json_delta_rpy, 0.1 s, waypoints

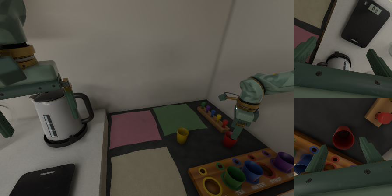R 333 -562 973, 0 0 -100, 51 -86 0, 70. L 453 57 1183, 0 0 -100, 0 100 0, 110. Base. Head -28 30. Camera 160 -43 1363, 76 -41 -50, -47 -88 0

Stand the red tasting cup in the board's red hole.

{"right": {"position": {"x": -0.9, "y": -0.6, "z": -3.5}, "rotation": {"roll": -0.1, "pitch": -0.3, "yaw": -0.1}}, "left": {"position": {"x": -0.3, "y": 0.1, "z": 0.1}, "rotation": {"roll": -0.1, "pitch": 0.1, "yaw": 0.0}}, "base": {"forward": 0.1, "left": 0.0, "turn_left": 0.0}, "head": {"pan": -0.7, "tilt": 0.0}}
